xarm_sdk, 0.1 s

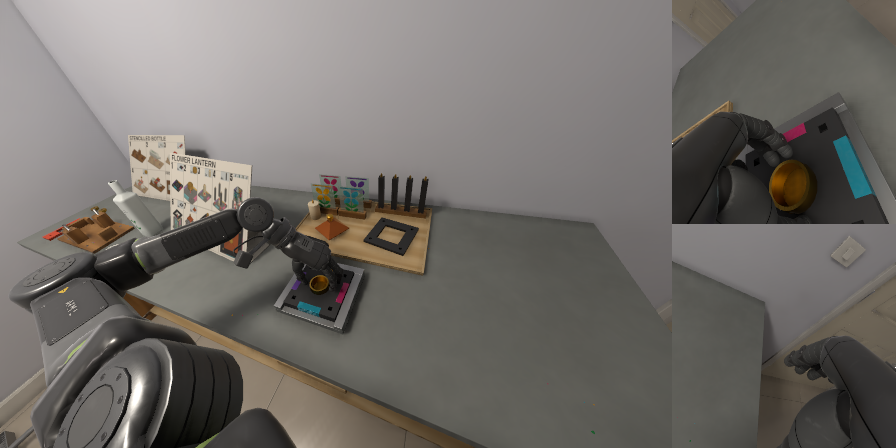R 417 -128 402, 0 0 -100, 100 0 0, 96, tips 15 -12 123, 21 106 124, 4 106 125, -13 107 122, -28 104 102. L 322 367 49, 2 -1 -100, -52 86 -2, 57, tips 15 -11 124, 24 -82 126, 6 -82 126, -10 -40 64, -21 -39 57. Base. Head 44 31. Camera 142 64 492, 52 59 -62, 69 -72 -12
right.set_servo_cartesian([416.9, -127.6, 402.3, 179.9, 0.1, 90.0])
right.set_gripper_position(850)
right.move_thumb(15.0, -12.0, 123.1)
right.move_index(21.1, 105.6, 124.2)
right.move_middle(4.0, 106.3, 125.3)
right.move_ring(-12.5, 106.7, 121.6)
right.move_little(-28.1, 104.4, 102.2)
left.set_servo_cartesian([322.2, 367.0, 49.0, -179.1, 0.6, -148.9])
left.set_gripper_position(501)
left.move_thumb(14.8, -10.7, 124.4)
left.move_index(24.1, -82.3, 125.7)
left.move_middle(5.8, -82.4, 125.7)
left.move_ring(-9.9, -40.5, 63.9)
left.move_little(-21.3, -39.4, 56.9)
base.move(0.0, 0.0, 0.0)
head.move(44.1, 31.4)

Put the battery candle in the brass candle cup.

right.move_thumb(14.9, -12.0, 123.1)
left.set_servo_cartesian([322.6, 366.4, 59.9, -179.0, 0.6, -148.9])
left.move_thumb(14.9, -10.4, 124.4)
left.move_index(24.0, -82.8, 125.7)
left.move_middle(5.8, -82.6, 125.7)
left.move_ring(-9.9, -40.5, 65.7)
left.move_little(-21.4, -39.4, 58.5)
